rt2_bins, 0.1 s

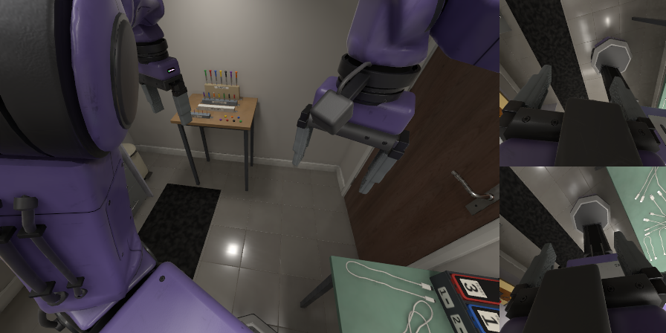R 351 48 1345, 0 0 -100, 0 -100 0, 94. L 362 439 1314, 0 0 -100, 0 -100 0, 94. Base. Head 33 46. Camera 113 45 1555, 59 38 -72, 54 -84 0

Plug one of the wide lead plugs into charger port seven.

0 128 127 128 128 128 128 0 129 128 128 128 128 128 0 130 128 121 128 128
